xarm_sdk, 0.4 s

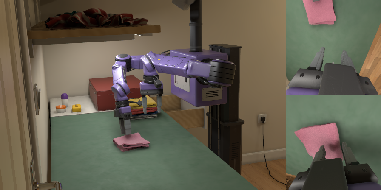R 438 32 831, -3 22 -98, 12 -97 -22, 51. L 361 224 982, 0 0 -100, -98 17 0, 51. Base. Camera 820 1683 1398, -27 -94 -22, -96 28 -4
right.set_servo_cartesian([437.6, 31.8, 831.2, -167.4, -0.1, 7.0])
right.set_gripper_position(465)
left.set_servo_cartesian([361.4, 224.3, 982.1, -179.8, -0.1, -100.0])
left.set_gripper_position(463)
base.move(0.0, 0.0, 0.0)

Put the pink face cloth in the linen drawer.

right.set_servo_cartesian([438.3, 33.9, 802.2, -167.9, 0.1, 7.0])
left.set_servo_cartesian([361.6, 224.3, 981.9, -179.8, -0.1, -100.0])
